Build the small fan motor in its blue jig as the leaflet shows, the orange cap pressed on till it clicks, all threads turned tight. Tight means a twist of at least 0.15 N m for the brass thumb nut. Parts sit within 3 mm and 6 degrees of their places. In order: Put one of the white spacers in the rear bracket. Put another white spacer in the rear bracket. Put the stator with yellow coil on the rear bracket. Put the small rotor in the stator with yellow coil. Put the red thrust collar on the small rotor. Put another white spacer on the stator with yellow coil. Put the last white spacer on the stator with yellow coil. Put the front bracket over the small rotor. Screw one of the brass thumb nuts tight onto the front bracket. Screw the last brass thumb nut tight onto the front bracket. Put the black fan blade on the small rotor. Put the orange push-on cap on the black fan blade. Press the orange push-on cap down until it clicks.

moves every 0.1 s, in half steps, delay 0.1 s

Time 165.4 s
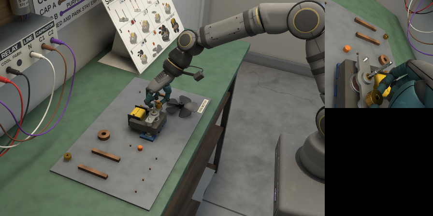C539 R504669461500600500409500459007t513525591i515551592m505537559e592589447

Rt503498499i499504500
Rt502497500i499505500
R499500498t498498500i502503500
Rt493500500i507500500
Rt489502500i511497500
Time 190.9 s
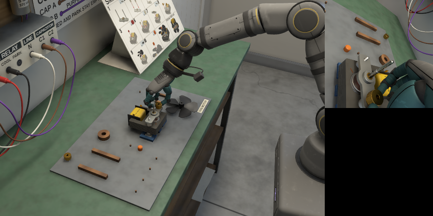C539 R504670461500600500409500459010t515523591i515554592m505537559e592589447

Rt494499500i506501500
Rt489501500i510498500
Rt489503500i510496500
Rt493504500i505495500
Rt500506499i500493499
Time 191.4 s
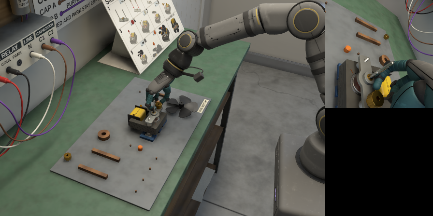C539 R504670460500600500409500459010t504523591i525553592m505537559e592589447

Rt504508499i496492498
Rt505508498i495492497
Rt505504499
Ri496495498
Rt507503498
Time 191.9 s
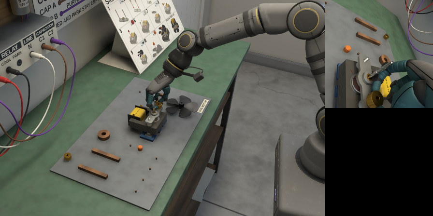C539 R504669460500600500409500459003t505528591i523549592m505537559e592589447

Rt507503498i495496497
Rt508504498
Rt508504498i495496497
Rt508505497
hold
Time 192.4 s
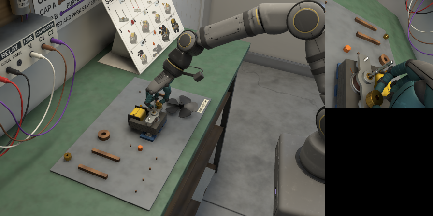C539 R504670461500600500409500459007t510525591i517551592m505537559e592589447

Rt506506497
Rt503503498i500497498
Rt502499499i499502499
Rt502497500i499505500
hold
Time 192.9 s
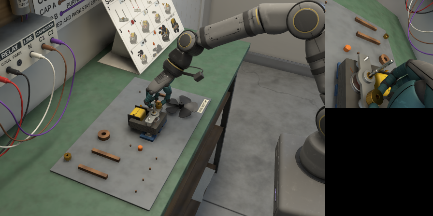C539 R504670461500600500409500459009t514524591i515553592m505537559e592589447

Rt501498500
hold
Rt499500500
Rt500501500
Rt499500500i500501500m500500502
Ri500502500m500499503
Rt499499500
Rt500506500i501494500
